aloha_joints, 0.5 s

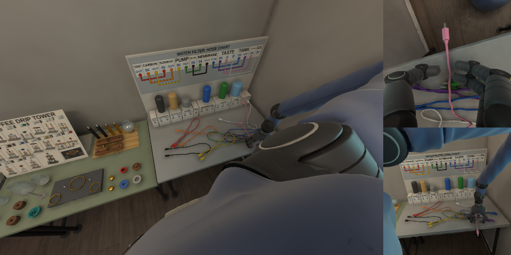R joints 28 99 -87 112 -32 -11 43, 269 -728 28, 0 0 -100, 59 81 0, 26, tips 0 -25 158, 15 24 160, -15 23 160. Torso joints 876. Base. Head -34 52. Camera 114 -54 905, 51 -35 -79, -57 -82 0
[0.495, 1.732, -1.510, 1.954, -0.565, -0.194, 0.759, 0.17, 0.000, -0.025, 0.158, 0.015, 0.024, 0.160, -0.015, 0.023, 0.160, 0.876, 0.000, 0.000, 0.000, -0.601, 0.901]

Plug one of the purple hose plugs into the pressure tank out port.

[0.490, 1.710, -1.513, 1.942, -0.558, -0.205, 0.761, 0.17, 0.000, -0.025, 0.158, 0.015, 0.023, 0.160, -0.015, 0.024, 0.160, 0.876, 0.000, 0.000, 0.000, -0.601, 0.901]
